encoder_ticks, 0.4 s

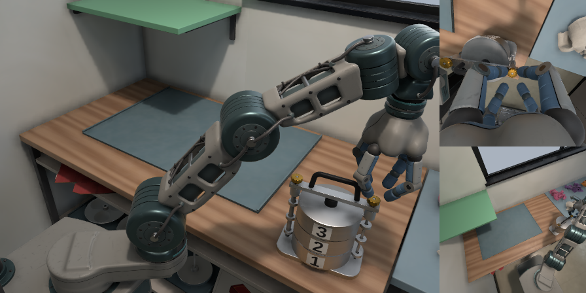R joints 50 6 31 39 0 110 62, 412 -475 222, 0 0 -100, -45 -89 0, 33, tips 0 -26 158, 26 0 157, 0 26 157, -26 0 158. Torso joints 479. Base. Camera -223 -524 667, 70 46 -55, 56 -83 2
2611,2111,2405,2486,2049,3297,2751,33,0,-26,158,26,0,157,0,26,157,-26,0,158,479,0,0,2048

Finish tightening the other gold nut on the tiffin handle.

2630,2086,2348,2649,2051,3192,2729,33,0,-26,157,25,0,157,0,25,157,-26,0,157,479,0,0,2048
